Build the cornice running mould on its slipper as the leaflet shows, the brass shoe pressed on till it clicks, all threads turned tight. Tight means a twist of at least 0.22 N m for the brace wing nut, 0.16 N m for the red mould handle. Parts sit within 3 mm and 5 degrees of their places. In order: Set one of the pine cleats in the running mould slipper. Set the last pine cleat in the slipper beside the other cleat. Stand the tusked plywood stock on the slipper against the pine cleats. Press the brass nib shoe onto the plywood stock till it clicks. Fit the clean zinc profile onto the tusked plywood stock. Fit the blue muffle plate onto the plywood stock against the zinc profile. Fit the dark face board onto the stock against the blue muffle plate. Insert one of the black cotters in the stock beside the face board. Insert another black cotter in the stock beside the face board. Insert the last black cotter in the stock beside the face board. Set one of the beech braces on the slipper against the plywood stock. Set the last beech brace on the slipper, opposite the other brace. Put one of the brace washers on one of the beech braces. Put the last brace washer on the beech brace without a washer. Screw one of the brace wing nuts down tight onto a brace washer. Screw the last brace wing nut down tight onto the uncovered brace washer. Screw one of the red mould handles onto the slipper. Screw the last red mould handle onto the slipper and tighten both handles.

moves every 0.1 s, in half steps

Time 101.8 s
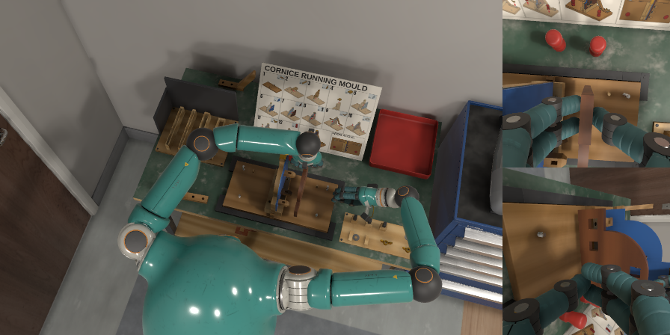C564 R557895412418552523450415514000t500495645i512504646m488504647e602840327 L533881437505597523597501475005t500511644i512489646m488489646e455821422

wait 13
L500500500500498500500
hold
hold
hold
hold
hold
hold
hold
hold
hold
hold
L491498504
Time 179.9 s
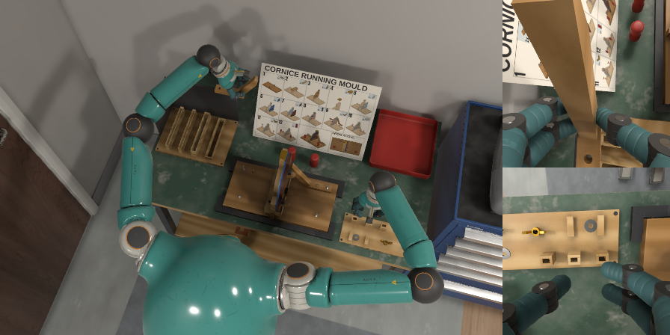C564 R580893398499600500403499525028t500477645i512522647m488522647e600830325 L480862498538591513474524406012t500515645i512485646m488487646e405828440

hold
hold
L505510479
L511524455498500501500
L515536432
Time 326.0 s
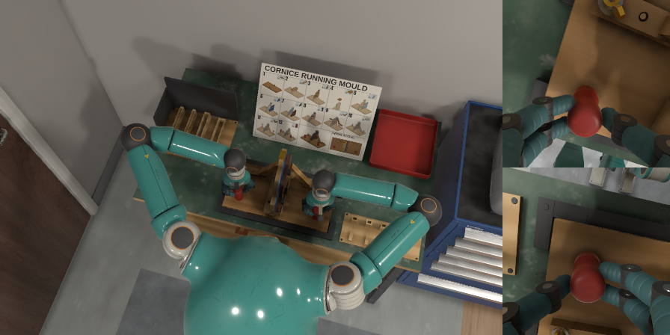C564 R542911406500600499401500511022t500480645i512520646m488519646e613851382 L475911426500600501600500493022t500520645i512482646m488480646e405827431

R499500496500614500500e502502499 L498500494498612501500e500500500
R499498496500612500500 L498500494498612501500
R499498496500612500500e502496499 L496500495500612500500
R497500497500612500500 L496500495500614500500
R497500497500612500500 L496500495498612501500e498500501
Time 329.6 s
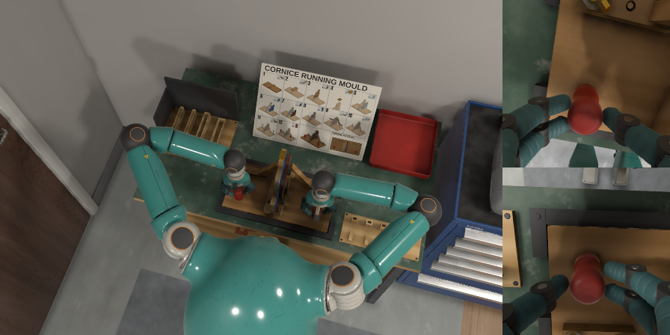C564 R542911406500600499400500507032t500475645i512525647m488524646e613850382 L475911426500600501600500499028t500523645i512478646m488477646e405828431

R500500500500388500500 L498500501500388500500
R500500500500390500500 L498500501500390500500t500500499
R498500501500390500500 L498500501500388500500
R498500501500390500500e498496501 L498500501500388500500e504494499
R498500501500388500500 L498500501500388500500
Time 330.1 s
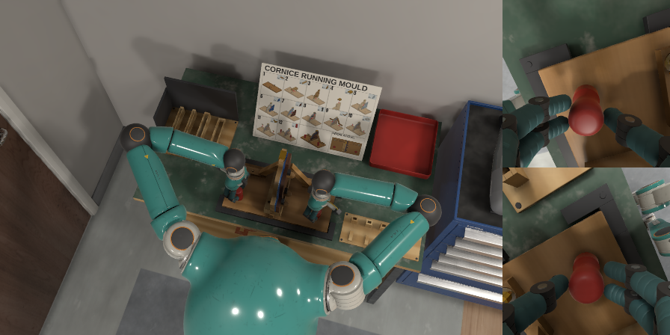C564 R541911406500600499443499418032t500475645i512525647m488524646e613851382 L475911426500600501551499586029t500524644i512478646m488477646e405827431

R498500501500390500500 L500500500500390500500t500499500
R498502501500388500500 L500500500500388500500e502496499
R500500500500390500500 L498500501500390500500
R500498500500390500500 L499500498500390500500t500499500
R500498500500398500500e500494500 L499500498500396500500e502496499
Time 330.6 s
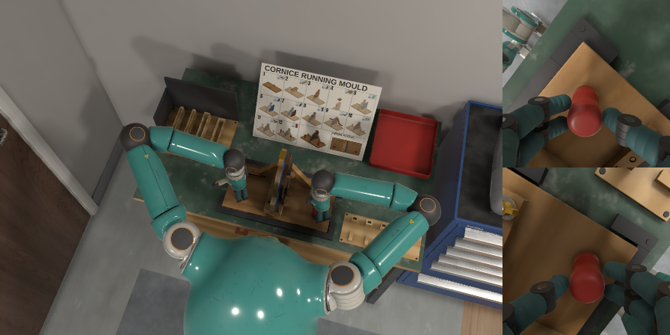C564 R541911406500600499541499409032t500475645i512525647m488524646e613851383 L475911426500600501453499588029t500523644i512478646m488477646e405826430

R498500501500436500500 L500500500500434500500
R500500500500474500500
L500500500500496500500
hold
hold
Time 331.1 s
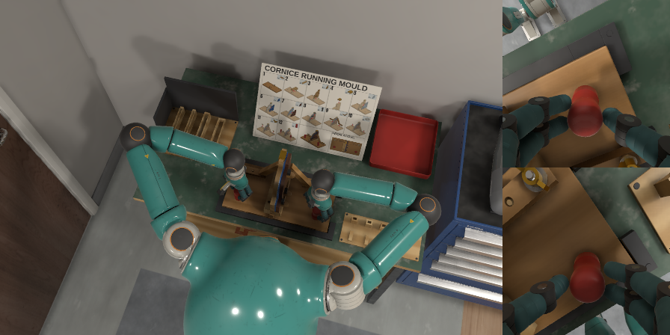C564 R541911406500600499566500425032t500475645i512525647m488524646e613850383 L475911426500600501429499570028t500523644i512478646m488477646e405825430

hold
hold
R500502500
L500502500
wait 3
R500500500500502500500t500505500i500494500m500495500 L500500500500502500500t500497501i500503501m500505500
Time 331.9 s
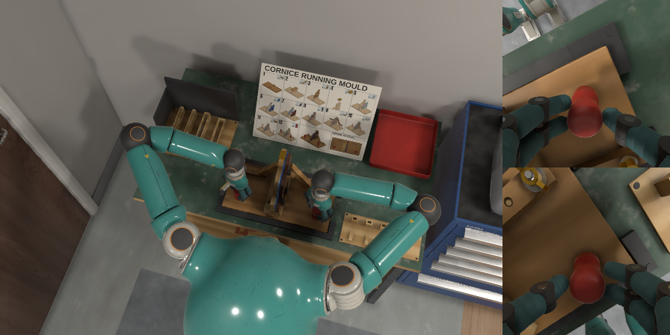C564 R541911406500600499566500425032t500475645i512525647m488524646e613851383 L475911426500600501429499570028t500523644i512478646m488477646e405826430

R500500500500504500500
R500500500500508500500t500505500 L500500500500506500500t500502501i500503501
R500500500500516500500t500499500i500499500m500495500 L500500500500516500500t500497499i500502499m500503499
R500500500500540500500t500509497i500493497m500494498 L500500500500542500500t500487496i500509497m500509497
R500502500500568500500t500518493i500486495m500488496 L500500500500568500500t500477491i500515494m500515494
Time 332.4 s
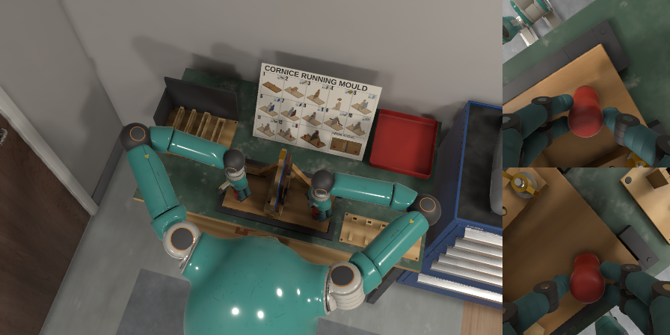C564 R541911406500600499552499415026t500477646i512520647m488520647e613851383 L475911426500600501441499581025t500522645i512481646m488480646e405826430

R500500500500592500500t500525489i500482493m500483493 L500500500500588500500t500476489i500517493m500517493e502496499
R502500499500608500500 L502500499500600500500t500476489i500518493m500519493
R502500499500618500500i500482494 L502500499500608500500
R502500499500620500500e502496499 L502500499498608501500
R501500497500618500500m500483494 L501500497500606500500e504500500
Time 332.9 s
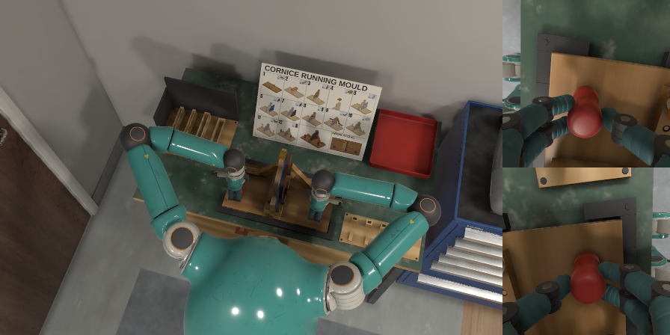C564 R541912407499600499458499409022t500480645i512519646m488519646e613851383 L475912427500600501528499596022t500520645i512481646m488481646e405827431

R501500497500618500500 L501498497500608500500
R501500497500618500500 L501500497500608500500
R501500497500616500500 L500500496500606500500e500502500
R501500497500618500500 L500500496500608500500
R500500496500618500500e498496501 L500500496500608500500
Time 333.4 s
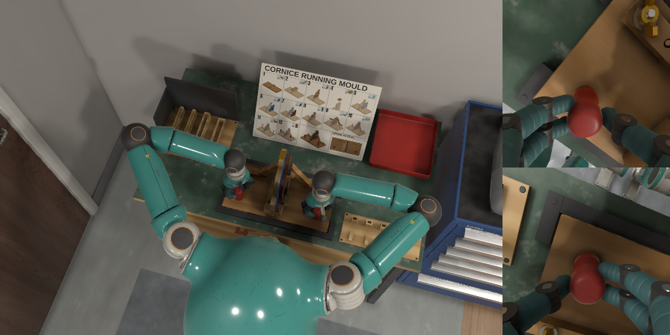C564 R542912406499600499400499496022t500480645i512519646m488519646e613852382 L475912426500600501596500528022t500520645i512481646m488481646e405827431

R499500496499616498500 L499500496498606501500
R499500496500618500500 L499500496498606501500e500500500
R499500496500618500500 L499500496500606500500
R499500498500618500500t500522491m500484494 L499500496500608500500
R497500499500618500500 L497500497500608500500e498502501
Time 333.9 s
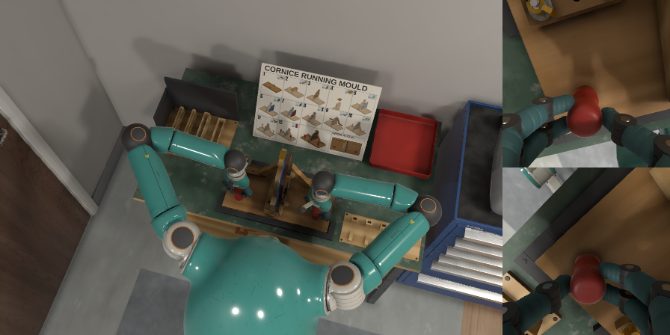C564 R541912406499600499451500587022t500480645i512519647m488519646e613851382 L476912426500600501576501435022t500520645i512481646m488481646e405828431

R497500499500616500500 L497500497500606500500
R497500499500618500500 L497500497498608501500
R497500499498612501500e498498505 L497500497498608501500e498500501
R499500498498572501500t500521491i500484494 L497500499500608500500
R504500499499528498500 L497498499500602500500
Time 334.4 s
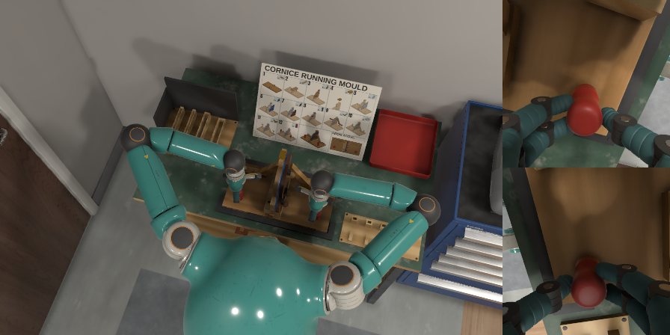C564 R540912406499600499541501591021t500481645i512516646m488522647e613851383 L474912426499600501488501401021t500520645i512479646m488483646e404829431

Rt500519492i500489495m500480493 L502498499500566500500i500521492m500514495
Ri500490496 Li500524491m500511496
Rt500518493 Lm500508496
Lt500479491m500507497
Rt500514495i500493497m500485495 Lt500484494i500518494m500505498
Rt500505498i500498499m500495498 Lt500495498i500506498m500502499
Rt500499500i500501500m500501500 Lt500501500i500499500m500499500
Rt500498500i500502500m500502500 Lt500502500i500498500m500498500
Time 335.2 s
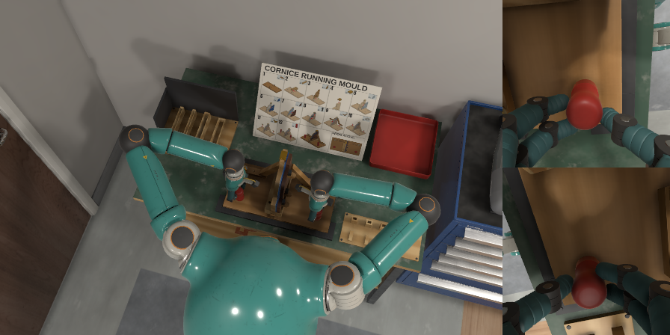C564 R541912406500600499543501590024t500480645i512517646m488524647e613851383 L474912426499600502460501408022t500521644i512476647m488486645e404829431

R504500499t500497500i500503500m500503500 Lt500503500i500497500m500497500
Rt500496500i500504500m500504500 Lt500504500i500497500m500496500
Rt500491500i500511500m500506500 Lt500509501i500494500m500487501
Rt500493500i500512500m500503500 Lt500507501i500497500m500486501
Ri500508500 Lm500487501
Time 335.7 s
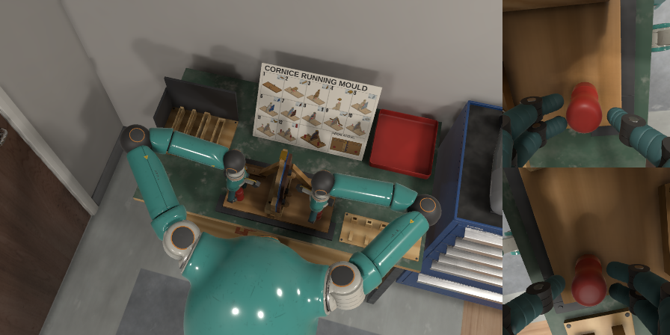C564 R541912406500600499543501590041t500471645i512529646m488529647e613851383 L475911426499600501460501408040t500529645i512471647m488472646e404829431

Ri500502500 Lm500496500
hold
Lm500502500
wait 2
R500498500 L500498500
R500484500 L499484498e498486494
R502468499 L499468498e496478491
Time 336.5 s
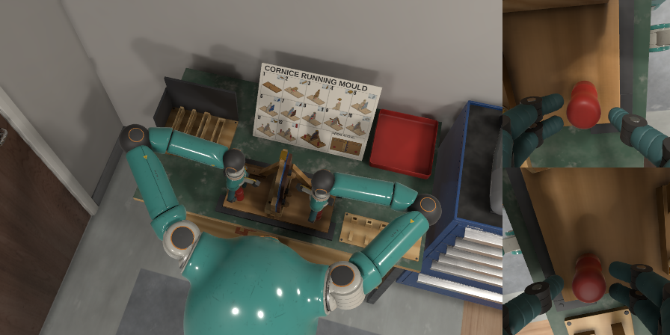C564 R541909406500600499543501590042t500470645i512529646m488529647e613850383 L475909426499600501460501408041t500530645i512471647m488471646e404828431

R505452496 L496452500e488476485
R510442492 L487444499e474474478
R527436481 L466438496e453472462
R545434468 L447436495
R552438463 L438438494
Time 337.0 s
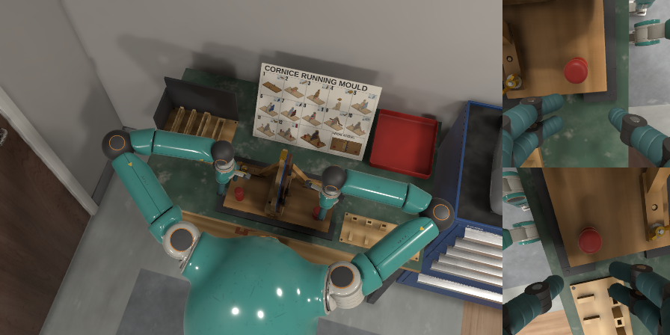C564 R548893401500600500543501590042t500470645i512529646m488529647e618840375 L466893425500600502460501408041t500530645i512471647m488471646e394822422

R549444466 L441442493498502501500
R541454473 L452454497
R529468480 L465468498
R515484490 L482484498
L496496500500500500500
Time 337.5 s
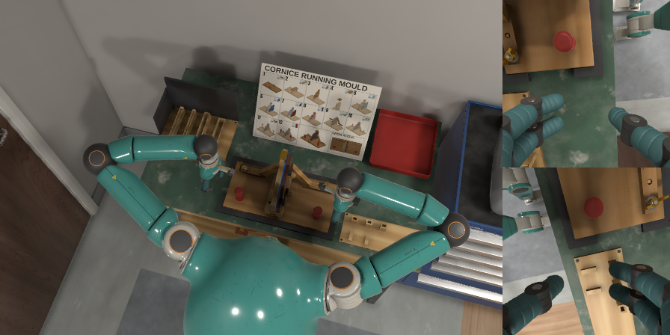C564 R556884395499600499543501590042t500470645i512529646m488529647e624834363 L456884424500600501459501409041t500530645i512471647m488471646e383821411

hold
hold
R500500500
hold
hold
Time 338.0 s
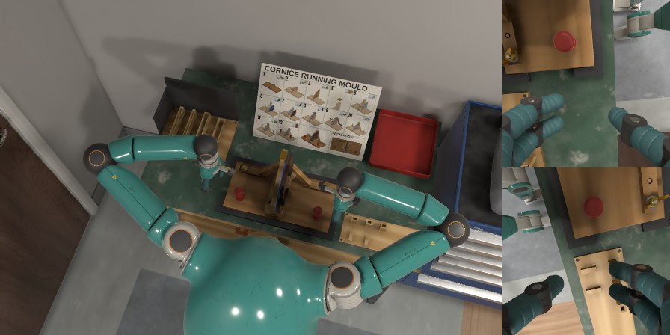C564 R556884395500600499543501590042t500470645i512529646m488529647e624834363 L456884424500600501459501409041t500530645i512471647m488471646e383821411

hold
hold
hold
hold
hold
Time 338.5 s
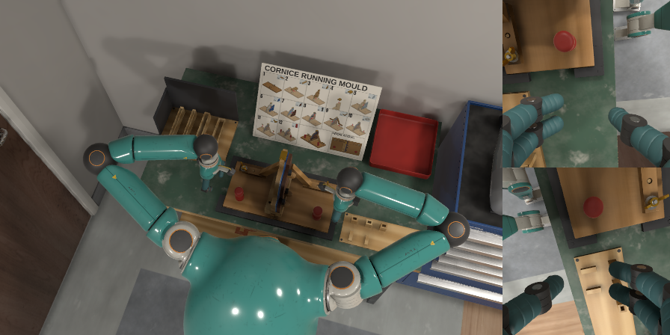C564 R556884395500600499543501590042t500470645i512529646m488529647e624834363 L456884424500600501459501409041t500530645i512471647m488471646e383821411

done
